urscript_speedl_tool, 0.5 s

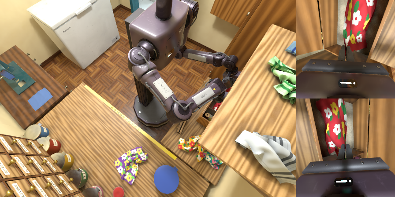R 486 884 367, 59 79 -14, 65 -57 -50, 4. L 580 885 489, 42 82 -39, -65 57 50, 4. Base. Camera 1879, -3 91 41, 100 4 0

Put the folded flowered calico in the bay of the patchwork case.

speedl(in_tool([-0.023, 0.035, 0.094, 0.13, -0.01, 0.03]), a=5) # right
rq_move(243) # right
speedl(in_tool([-0.006, -0.035, 0.096, -0.14, -0.01, -0.01]), a=5) # left
rq_move(255) # left
set_base([0.000, 0.000, 0.000])
